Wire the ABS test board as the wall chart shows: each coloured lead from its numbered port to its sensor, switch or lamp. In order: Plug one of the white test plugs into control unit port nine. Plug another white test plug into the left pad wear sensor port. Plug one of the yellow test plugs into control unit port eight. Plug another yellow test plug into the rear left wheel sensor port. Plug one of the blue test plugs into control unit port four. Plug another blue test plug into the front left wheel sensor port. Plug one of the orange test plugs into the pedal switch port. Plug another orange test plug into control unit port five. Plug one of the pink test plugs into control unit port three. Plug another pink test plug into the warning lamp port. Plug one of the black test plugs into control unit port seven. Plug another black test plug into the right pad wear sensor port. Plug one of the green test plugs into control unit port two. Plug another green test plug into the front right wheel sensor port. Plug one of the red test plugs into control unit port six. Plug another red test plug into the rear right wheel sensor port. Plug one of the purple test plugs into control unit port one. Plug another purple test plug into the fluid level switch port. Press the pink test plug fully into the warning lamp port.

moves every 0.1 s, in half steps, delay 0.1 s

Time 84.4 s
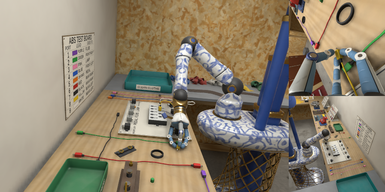C518 R549624458495567426505575566016t500485646i516509647m486508647e565521557

Rt500504500i500500499
Rt500501499i496497498m505498498
Rt500507495i487492493m514492493
Rt500514491i477487486m523487485
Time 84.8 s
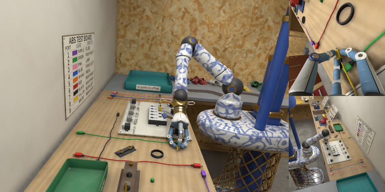C518 R549624458495567426505575566011t500490645i515507646m487506646e565521557

Rt500519488i471485480m528485479
Rm527487480
Rt500516490m526488481
R501502502i472488480
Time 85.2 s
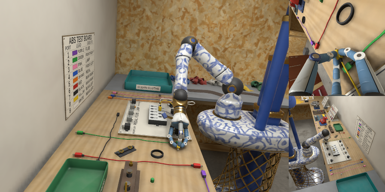C518 R549624458495567426505575566007t500492643i514505645m489504645e565521557

hold
hold
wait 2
R502476499e512490511
R500452500502498499500e536456492
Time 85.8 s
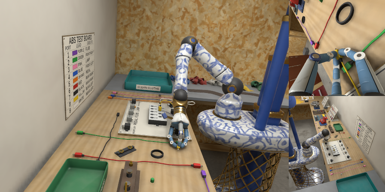C518 R549623458495567426505575566007t500492643i514505645m489504645e566520558

R504442502512498496500e577398417
R509440503523498491500e610378367
R511434502532498487500t500515491i471488480m527489482e621400369
R511434509546496482500e613434392
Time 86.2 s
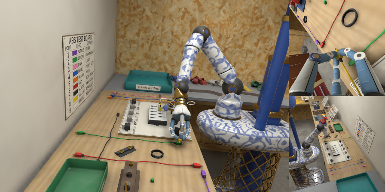C518 R550611459499575434507566575007t500492643i514505645m489504645e587498536

R514436512557496480500
R513434515566498479500
R512432521572498477500
R506440540574500477500
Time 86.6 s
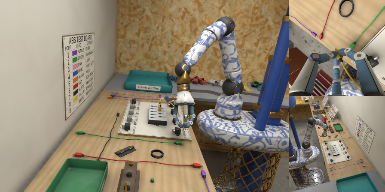C518 R553597463513595470512529595007t500493643i514505645m489505645e599493522

R498452560576502479500
R489474586575504485500
R480500601571504490500
R485536574557502497500
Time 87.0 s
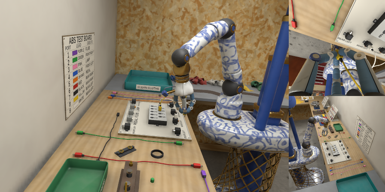C518 R552589480524595521515475596007t500493643i514505645m489505645e593498514

R495570528539498504500
R502580503522498504500t500514491i470488479m527490481
R502572499508498501500
R501552502
